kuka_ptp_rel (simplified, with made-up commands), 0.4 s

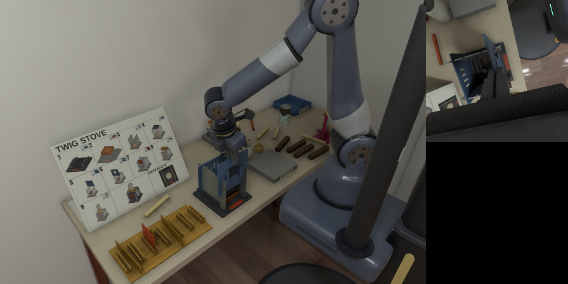R joints -43 26 103 -14 64 -40, 332 189 186, 0 -30 -95, -100 -1 1, 2. Torso joints 540. Base. Camera -210 749 748, 63 -56 -54, -66 -75 -1

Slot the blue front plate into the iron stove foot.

PTP_REL {A1 0.03, A2 6.13, A3 1.86, A4 -1.20, A5 -7.73, A6 2.31}
GRIP(0.4)
